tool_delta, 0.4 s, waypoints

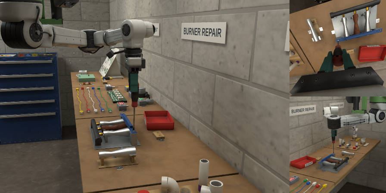R -44 239 1134, 0 100 0, -20 0 98, 31. Base. Camera 481, 0 23 97, 100 -1 0

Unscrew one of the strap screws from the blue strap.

R498499502500500387469 B500500500
